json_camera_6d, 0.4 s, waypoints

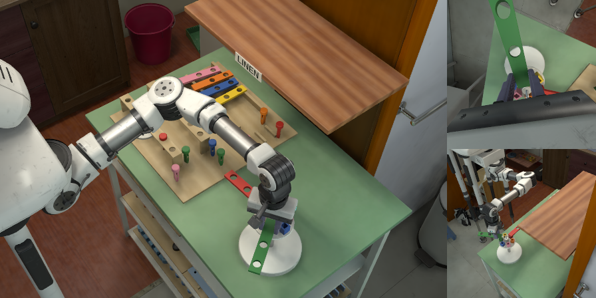R 115 195 1404, -1 64 77, -94 -26 21, 28. Camera 1411, 1 -63 -77
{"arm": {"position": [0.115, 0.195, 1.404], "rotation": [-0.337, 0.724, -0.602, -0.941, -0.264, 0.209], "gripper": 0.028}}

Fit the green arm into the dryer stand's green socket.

{"arm": {"position": [0.115, 0.205, 1.417], "rotation": [-0.337, 0.718, -0.609, -0.941, -0.263, 0.211], "gripper": 0.000}}
